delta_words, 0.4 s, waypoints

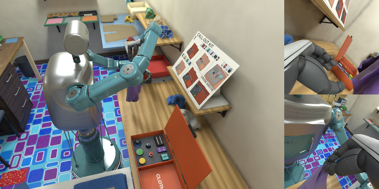R -62 552 940, -18 96 -20, -77 -1 64, 0, tips 16 47 124, 22 54 127, 4 45 123. L 6 817 1086, -42 9 -90, -90 0 43, 39, tips 15 -20 124, 21 -74 126, 4 -74 126. Base. Camera 1012, 0 66 75, 100 0 0

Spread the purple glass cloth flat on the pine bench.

R left 2 near 1 ccw 3t502525487i497477490m501495497 L right 1 near 2 cw 1t500500500i500500500m500500500 B500500500
